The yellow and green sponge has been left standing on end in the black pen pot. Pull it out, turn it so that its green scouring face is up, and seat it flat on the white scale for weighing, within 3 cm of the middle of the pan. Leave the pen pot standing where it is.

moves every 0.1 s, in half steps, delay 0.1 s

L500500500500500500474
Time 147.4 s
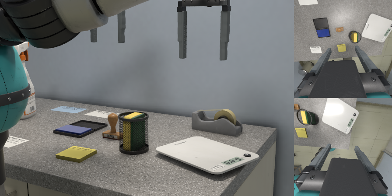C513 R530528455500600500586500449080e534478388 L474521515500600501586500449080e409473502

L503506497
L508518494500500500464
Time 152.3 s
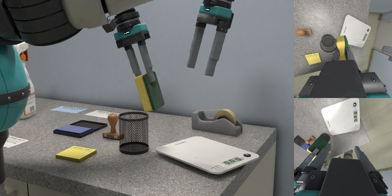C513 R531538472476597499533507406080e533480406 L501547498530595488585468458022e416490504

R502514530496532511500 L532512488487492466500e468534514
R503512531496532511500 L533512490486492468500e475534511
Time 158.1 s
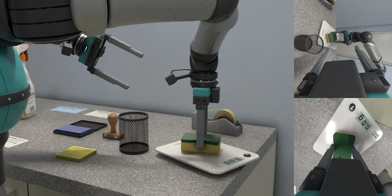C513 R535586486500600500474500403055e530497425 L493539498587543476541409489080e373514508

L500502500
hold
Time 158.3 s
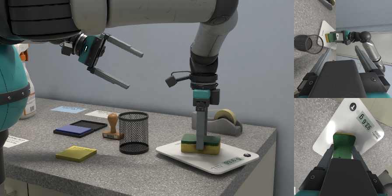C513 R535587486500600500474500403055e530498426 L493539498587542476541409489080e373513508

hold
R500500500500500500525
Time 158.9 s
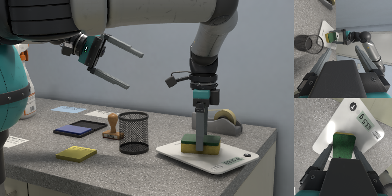C513 R535587486500600500474500403074e530498426 L494539498587542476541409489080e373514508

hold
R500498500
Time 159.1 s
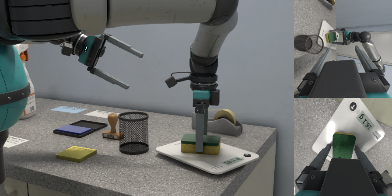C513 R535587486500600500474500403080e530498426 L493539498587542476541409489080e373514508

R500488500
R500474500
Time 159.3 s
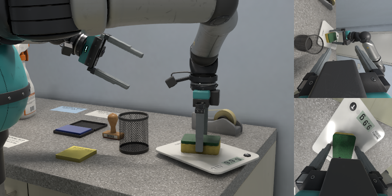C513 R535587486500600500474500403080e530498426 L494539498587542476541409489080e373514508

R500452500
R499432498
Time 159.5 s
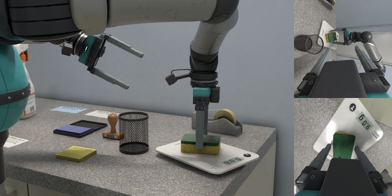C513 R535585486500600500474500404080e530497425 L494539498587542476541409489080e373514508

R500416500
R499410498
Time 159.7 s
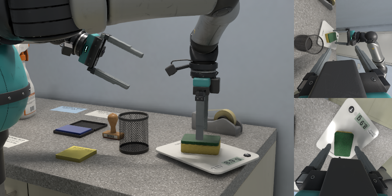C513 R535580486500600500474500404080e530493423 L494539498587542476541409489080e373514508

R499414498
R499424498e495460491
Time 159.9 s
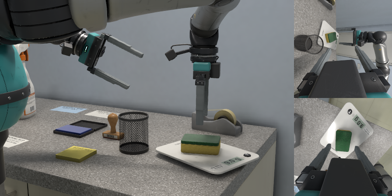C513 R535568486500600500474500404080e531489421 L493539498587542476541409489080e373514508

R500444500
R500466500
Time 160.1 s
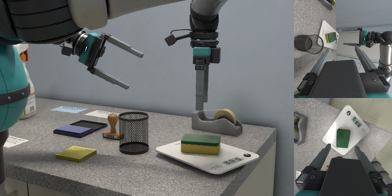C513 R535559486500600500474500404080e530485420 L494539498587542476541409489080e373514508

R500484500
hold
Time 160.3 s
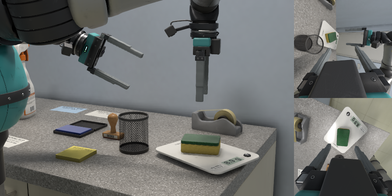C513 R535555486500600500474500404080e530483420 L493539498587542476541409489080e373514508

hold
hold
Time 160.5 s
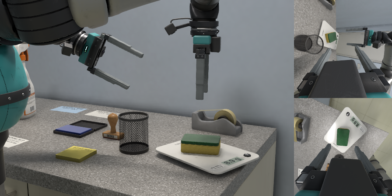C513 R535555486500600500474500404080e530482420 L494539498587542476541409489080e373514508

hold
hold
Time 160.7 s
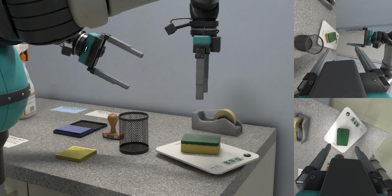C513 R535555486500600500474500404080e530482420 L493539498587542476541409489080e373514508

hold
hold
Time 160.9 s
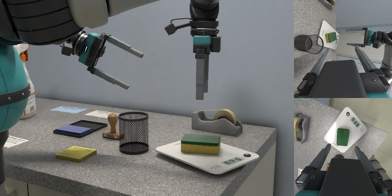C513 R535555486500600500474500404080e530482420 L493539498587542476541409489080e373514508

hold
hold
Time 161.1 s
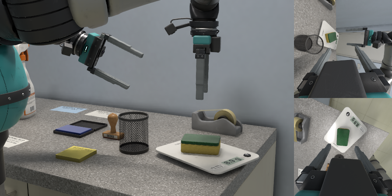C513 R535555486500600500474500404080e530482420 L493539498587542476541409489080e373514508

done
